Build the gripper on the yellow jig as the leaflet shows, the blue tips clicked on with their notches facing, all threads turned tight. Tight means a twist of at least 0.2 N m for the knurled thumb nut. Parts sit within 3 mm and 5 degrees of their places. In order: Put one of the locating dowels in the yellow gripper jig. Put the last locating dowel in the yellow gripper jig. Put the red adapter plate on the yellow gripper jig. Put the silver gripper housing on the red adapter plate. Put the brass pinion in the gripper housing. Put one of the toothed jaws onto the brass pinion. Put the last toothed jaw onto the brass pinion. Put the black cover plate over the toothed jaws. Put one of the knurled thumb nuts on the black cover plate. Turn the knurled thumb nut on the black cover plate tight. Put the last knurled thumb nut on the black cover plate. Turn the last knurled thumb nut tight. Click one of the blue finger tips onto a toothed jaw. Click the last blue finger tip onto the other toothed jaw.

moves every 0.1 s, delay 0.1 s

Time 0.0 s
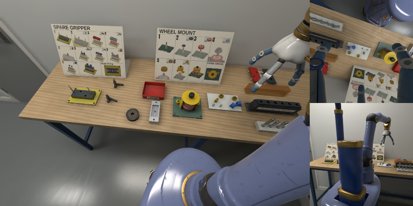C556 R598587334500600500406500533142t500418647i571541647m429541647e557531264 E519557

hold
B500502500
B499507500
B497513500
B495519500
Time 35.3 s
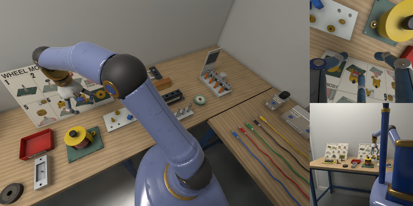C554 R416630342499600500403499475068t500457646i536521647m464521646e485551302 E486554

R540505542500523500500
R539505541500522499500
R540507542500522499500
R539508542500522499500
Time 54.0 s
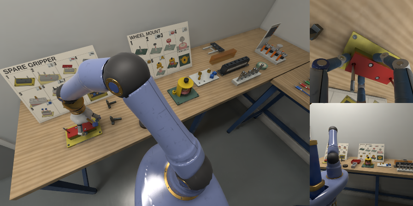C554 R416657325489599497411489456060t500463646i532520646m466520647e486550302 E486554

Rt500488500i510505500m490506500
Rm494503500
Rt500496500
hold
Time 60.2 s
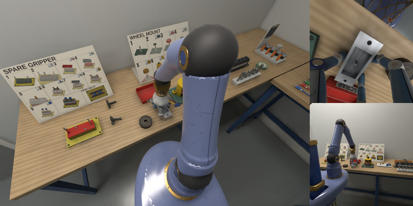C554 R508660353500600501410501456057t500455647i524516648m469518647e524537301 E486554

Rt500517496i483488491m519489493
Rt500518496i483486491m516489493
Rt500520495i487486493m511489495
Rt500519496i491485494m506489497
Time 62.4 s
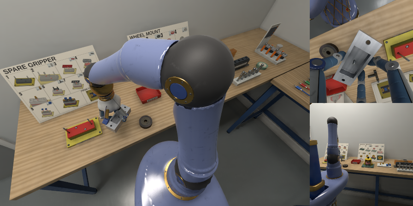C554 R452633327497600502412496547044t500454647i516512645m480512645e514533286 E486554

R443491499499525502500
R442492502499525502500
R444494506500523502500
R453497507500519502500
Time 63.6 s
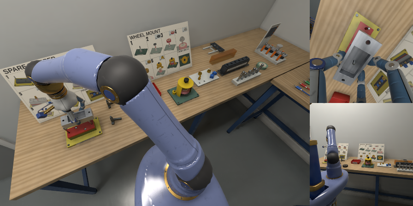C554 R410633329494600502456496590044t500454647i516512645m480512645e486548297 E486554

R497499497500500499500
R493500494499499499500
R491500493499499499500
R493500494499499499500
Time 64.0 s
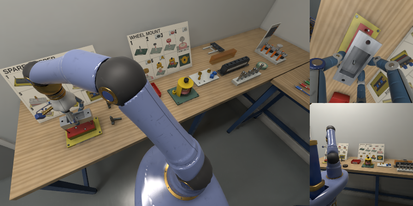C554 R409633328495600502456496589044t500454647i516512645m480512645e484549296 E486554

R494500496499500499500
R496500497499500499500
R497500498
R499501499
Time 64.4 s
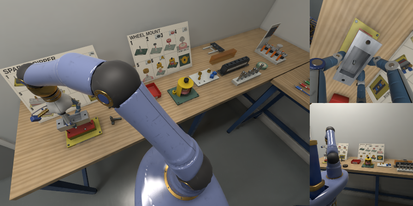C554 R406634325496600500455498589044t500454647i516512645m480512645e482551297 E486554

R500501499
R500502500
R501503500
R501504500
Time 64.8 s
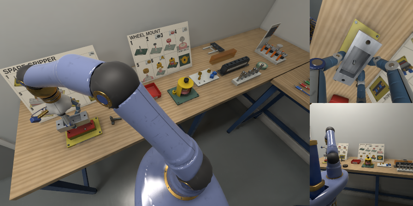C554 R405635325496600500455498589044t500454647i516512645m480512645e481552297 E486554

R502504499
R502503499
R502503499
R502505499
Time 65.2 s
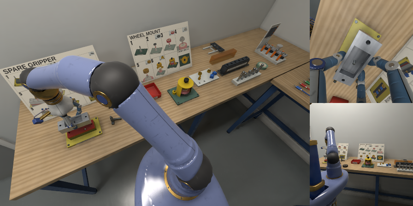C554 R406638325496600500455498589044t500454647i516512645m480512645e481552297 E486554

R502506499
R502507499
R502505499
hold
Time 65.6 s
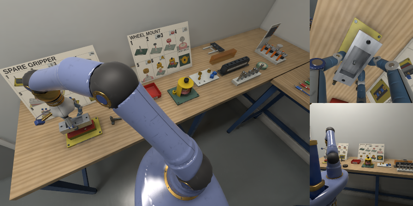C554 R406640325496600500455498589044t500454647i516512645m480512645e481552297 E486554

hold
hold
R501502499499500499500
R501506500499500498500
R500510500498500498500
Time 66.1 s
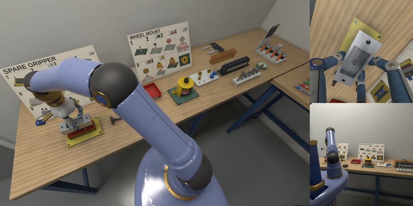C554 R406641325496600500455498589044t500454647i516512645m480512645e480553297 E486554

R500511500498500498500
R500511500
R500510500499500499500
R500507500
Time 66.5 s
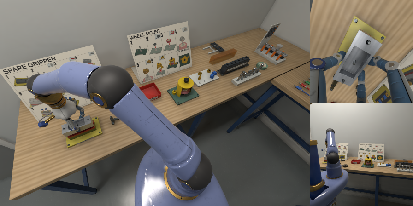C554 R405647325499600498455501589044t500454647i516512645m480512645e477556299 E486554

R500505500
hold
hold
R501502500t500511498i497495498m501496499
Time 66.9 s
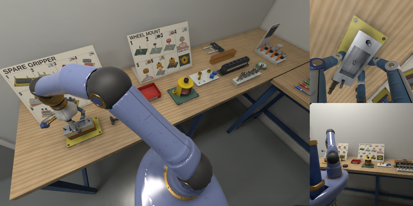C554 R405649325500600498455502589044t500454647i516512645m480512645e476557300 E486554

Rt500501500i499500500m500500501
Rt500499500i501500500m499500500
Rt500498500i502500500m498500500
Rt500498500i503500500m497500500
Rt500498500i504501500m496501500
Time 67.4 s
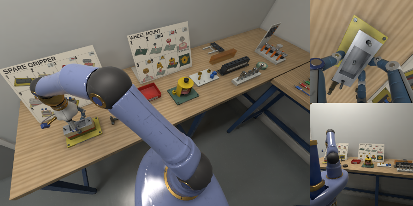C554 R405649325500600497455502589047t500451647i517514645m479513645e476557300 E486554

Rt500492500i515506501m485507501
Rt500491500i526511500m476513501
Rt500494500i523510501m482510501
Rt500499500i513506501m491505501
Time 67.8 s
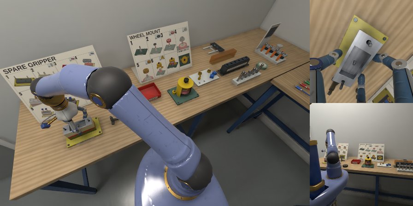C554 R405650325500600497455502589078t500443647i535521646m462522646e476557300 E486554

R500493500t500503500i504502500
R501483500t500504500
R508473504t500505500
R519464510t500505500
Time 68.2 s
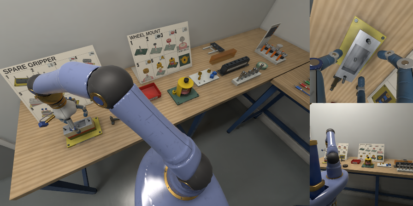C554 R406645325500600498455502589085t500446647i542524646m458524647e477556299 E486554

R530462517t500505500
R540467521
R546473525500501500500
R549479527
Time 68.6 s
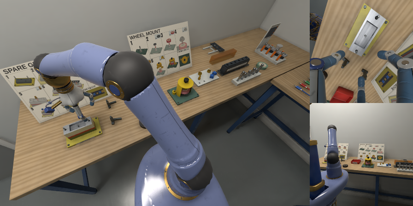C554 R420630333499600498455501589082t500451647i542524646m458524647e488547298 E486554

R551483528
R552486528
R552488528
R553490528500501499500
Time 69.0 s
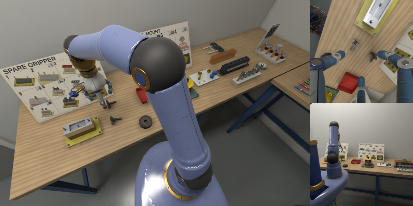C554 R442623345498600498455501590082t500451647i542524646m458524647e502540297 E486554

R553492528
R553494528
R552495529
R553497529
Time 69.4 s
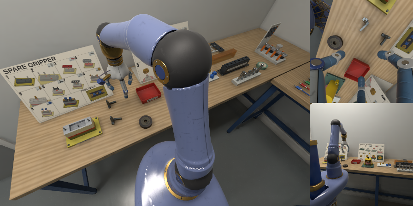C554 R465620358498600498456501590082t500451647i542524646m458524647e512536296 E486554

R552498528501501499500
R552498528
R553500528
R553501528
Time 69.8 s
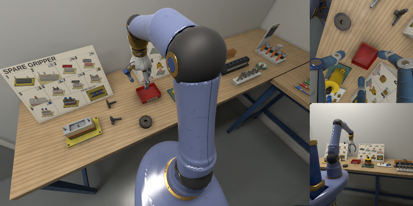C554 R484619369499600499457500590082t500451647i542524646m458524647e518536298 E486554

R552502528
R552503528501501499500
R553504529
R553506529
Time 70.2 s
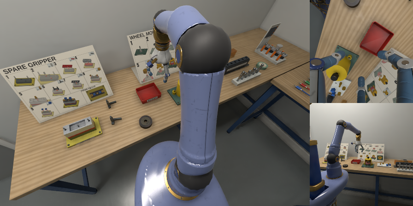C554 R510620383499600499458500591082t500451647i542524646m458524647e523538304 E486554

R552507528
R552508528
R551510527501501500500
R551512527
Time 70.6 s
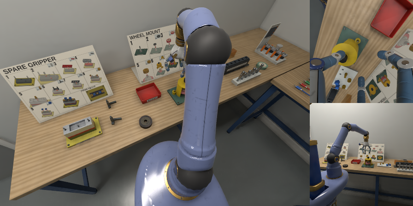C554 R533623395499600499458500591082t500451647i542524646m458524647e529544315 E486554

R551513527
R550515527
R549519527501501499500
R548524527
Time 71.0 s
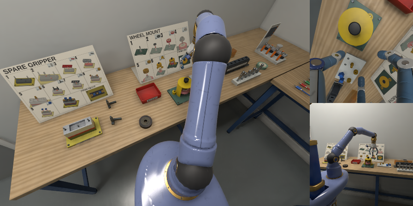C554 R555629407499600499458500591082t500451647i542524646m458524647e538554327 E486554

R543529524
R537533521
R526533515
R513528509
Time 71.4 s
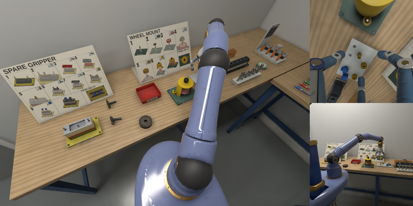C554 R573642417499600499459500591082t500451647i542524646m458524647e548571339 E486554

R505519504
hold
hold
hold
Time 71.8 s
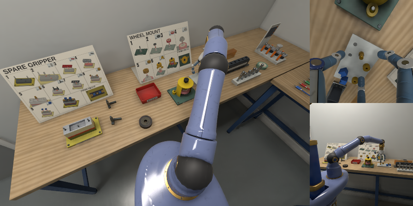C554 R576649419499600500459500591082t500451647i542524646m458524647e551577342 E486554

hold
hold
R499507499t500503500i498499500m502499500
R499513498t500508500i493496500m507496500
R500514499t500512500i490494501m510494500
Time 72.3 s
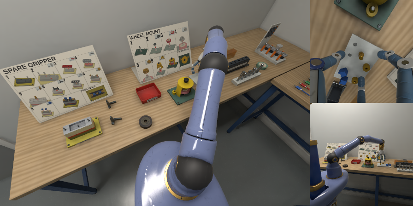C554 R575650418499600500459500591081t500452647i542524646m458524647e550577342 E486554

R500512499t500512500i490494501m511494500
R500511500501501500500t500513500i490494500m511494500
R500509500t500513500i489494500m511494500
R500505500t500513500i489493500m511494500
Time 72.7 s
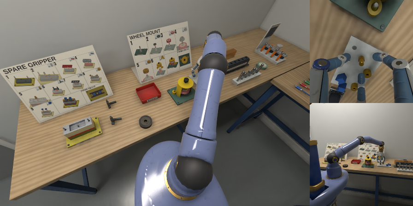C554 R575656418499600501460499591054t500466647i531518647m469518647e550577342 E486554

Rt500506500i490494500m505497500
Rt500504499i494497499m505497499
Rt500504498i496498498m504497498
R500500500t500503500i497499500m503498500
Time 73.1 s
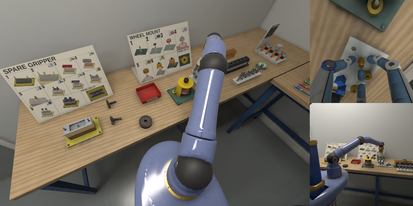C554 R575657418499600501460499592031t500477647i520511647m478513647e550577342 E486554

Rt500504500i496498500m504498500
Rt500503501
Rt500504500i496497500m504498500
Rt500504500i496498500m504498500
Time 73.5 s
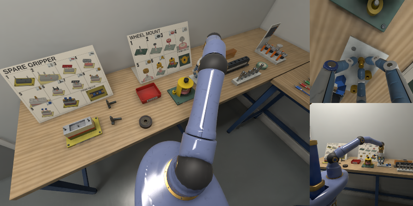C554 R575657418499600501460499592023t500481646i516510647m482510646e550577342 E486554

Rt500505500i496498500m504498500
Rt500504500i496497500m504498500
Rt500505500i496497500m504497500
Rt500505500i496497500m504497500
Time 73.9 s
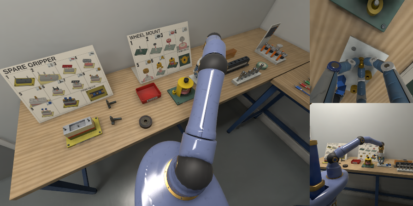C554 R575657418499600501460499592012t500487647i512507647m487508647e550577342 E486554

Rt500501499i498499499m501499499
Rt500503498i494497497m505497497
Rt500507496i490494494m509495495
Rt500509496i489493493m511494494
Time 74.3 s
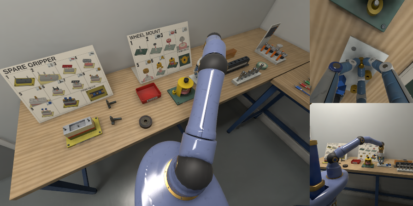C554 R575657418499600501460499592009t500488647i510506647m488507647e550577342 E486554

hold
Rt500508496
hold
Ri490494494
R500498500
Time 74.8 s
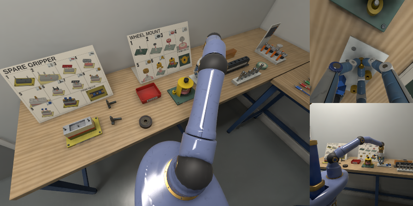C554 R575657418499600501460499592007t500489646i509505646m489506646e550577342 E486554

R499489500
R496478499
R485468496
R473463492
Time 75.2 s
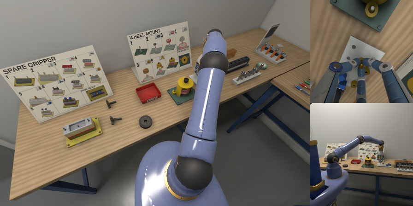C554 R574651418500600501460499592007t500489646i509505646m489506646e550575341 E486554

R461465488
R452471485499499500500
R447478483
R446483482
